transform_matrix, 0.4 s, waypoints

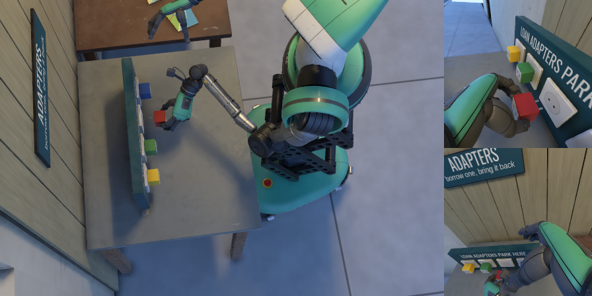R 490 -30 412, 3 74 -67, 100 -1 3, 96, tips 15 -12 123, 21 106 124, 4 106 125, -13 107 122, -28 104 102. L 511 126 110, 63 12 -76, 19 -98 0, 41, tips 15 -17 124, 24 -73 125, 6 -73 125, -10 -43 56, -22 -42 51. Base. Camera 251 910 2073, 2 -33 -94, -99 -10 2
right matrix: -0.010 1.000 0.028 0.490 0.671 -0.014 0.741 -0.030 0.741 0.027 -0.671 0.412; gripper: 0.096; thumb: 0.015 -0.012 0.123; index: 0.021 0.106 0.124; middle: 0.004 0.106 0.125; ring: -0.013 0.107 0.122; little: -0.028 0.104 0.102
left matrix: 0.749 0.189 0.635 0.511 0.143 -0.982 0.123 0.126 0.647 -0.001 -0.763 0.110; gripper: 0.041; thumb: 0.015 -0.017 0.124; index: 0.024 -0.073 0.125; middle: 0.006 -0.073 0.125; ring: -0.010 -0.043 0.056; little: -0.022 -0.042 0.051
base: 0.000 0.000 0.000

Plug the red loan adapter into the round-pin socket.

right matrix: -0.011 1.000 0.028 0.490 0.671 -0.013 0.741 -0.029 0.741 0.026 -0.671 0.412
left matrix: 0.697 0.250 0.672 0.524 0.183 -0.968 0.170 0.122 0.693 0.004 -0.721 0.111; gripper: 0.026; thumb: 0.016 -0.040 0.120; index: 0.023 -0.061 0.123; middle: 0.006 -0.062 0.122; ring: -0.011 -0.043 0.056; little: -0.022 -0.042 0.050
